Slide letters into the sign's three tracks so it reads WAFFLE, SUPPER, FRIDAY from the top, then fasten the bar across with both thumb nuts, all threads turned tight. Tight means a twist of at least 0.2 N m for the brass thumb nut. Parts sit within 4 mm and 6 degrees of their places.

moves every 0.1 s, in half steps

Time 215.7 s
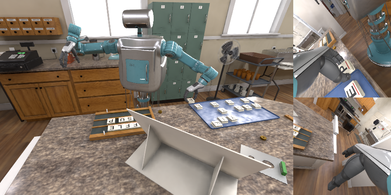C529 R374557474500600500466500406096t515488623i521606624m504606625e355547553 L578621461500600500598500518039t515481624i521427625m504427625e606580531

L383498459496500501500t501485497
L383498459t501487498i500509498
L384498457496500501500
L382498456t501488498i499508499m500504499
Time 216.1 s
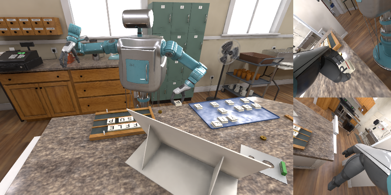C529 R374557474500600500466500406096t515488623i521606624m504606625e355547553 L553620453500600498598500518039t516481624i521427625m504427625e607582515

L382498456496500501500
L382498456t500489498i499507499e474516388
L384498457e451536393
L384498455496500501500t500490498m500503499e427552403
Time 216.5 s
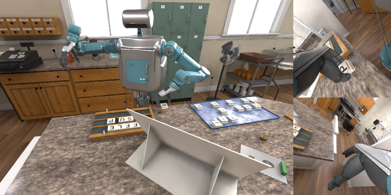C529 R375557474500600500466500406096t515488623i521606624m504606625e355547553 L525620442501600496598500518040t515481624i521427626m504427625e601586491

L382498454e407558414
L380498456495500503500e393554424
L380498456t501488498m500504499e388544431
L382500456496500501500t501487498i500508498e387532437
